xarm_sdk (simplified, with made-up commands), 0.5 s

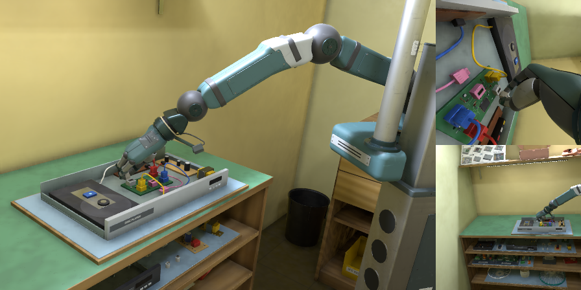R 100 782 46, 47 31 -83, -58 81 -2, 4, tips 15 34 124, 16 61 125, 6 44 69. Base. Camera -882 891 490, 89 -31 -33, -29 -95 10
arm.set_servo_cartesian([100.5, 781.7, 46.1, -178.4, 33.9, -143.7])
arm.set_gripper_position(32)
arm.move_thumb(14.8, 33.7, 124.1)
arm.move_index(16.0, 61.0, 125.4)
arm.move_middle(6.4, 43.6, 69.2)
base.move(0.0, 0.0, 0.0)

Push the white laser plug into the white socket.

arm.set_servo_cartesian([93.6, 777.6, 49.7, -178.3, 33.8, -143.2])
arm.set_gripper_position(5)
arm.move_thumb(15.8, 37.0, 123.4)
arm.move_index(16.4, 57.3, 124.5)
arm.move_middle(6.3, 43.6, 69.8)
